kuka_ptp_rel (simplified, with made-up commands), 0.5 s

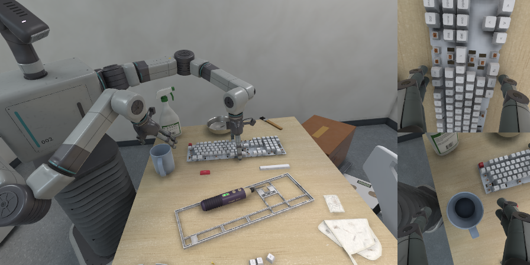R joints 75 -6 -69 106 73 -95 70, 377 243 141, -22 36 -91, 85 53 0, 122, tips 0 -71 146, 12 69 147, -12 69 147. L joints 111 80 -111 85 -90 75 -40, 545 537 23, 1 3 -100, 71 -71 -2, 126, tips 0 75 145, 12 -74 146, -12 -74 147. Torso joints 148. Camera 1000 -61 581, -65 55 -53, 69 71 -11

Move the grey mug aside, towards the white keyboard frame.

R: PTP_REL {A1 -3.62, A2 2.03, A3 -3.57, A4 -1.31, A5 -3.35, A6 4.22, A7 -3.31}
R: GRIP(111.6)
R: SET_thumb({thumb_x 0.0, thumb_y 5.0, thumb_z 0.6})
R: SET_index({index_x 0.0, index_y -7.1, index_z -0.2})
R: SET_middle({middle_x 0.0, middle_y -7.6, middle_z -0.8})
